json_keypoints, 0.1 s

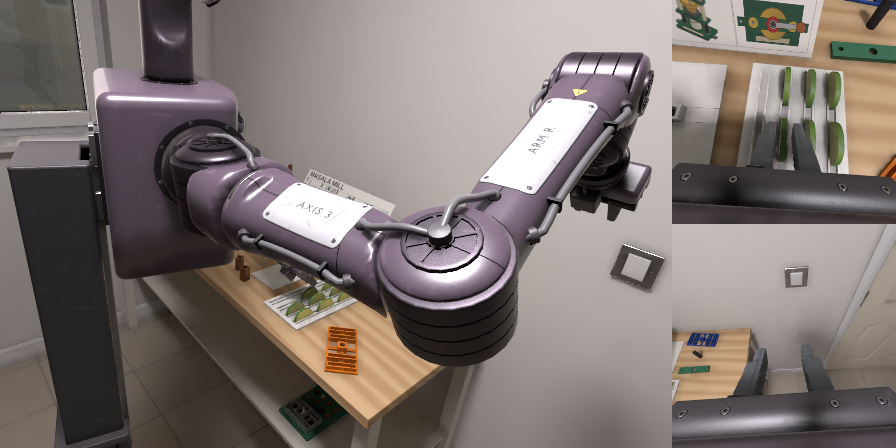R 618 -364 529, 75 23 -62, 30 -96 0, 37. L 453 246 66, 60 16 -78, 26 -96 0, 17. Base. Camera -41 -695 721, 47 79 -40, 88 -47 10
{"right": {"points": [527.9, -392.2, 602.9, 609.5, -337.1, 528.7, 626.4, -391.4, 528.6]}, "left": {"points": [381.2, 226.4, 160.5, 457.9, 227.6, 66.4, 448.1, 263.6, 66.2]}, "base": [0.0, 0.0, 0.000]}

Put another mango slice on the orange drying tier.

{"right": {"points": [527.9, -392.0, 603.0, 609.5, -336.9, 528.8, 626.3, -391.2, 528.7]}, "left": {"points": [380.1, 225.9, 155.1, 456.7, 227.0, 61.0, 446.9, 263.0, 60.8]}, "base": [-0.1, 0.1, 0.000]}
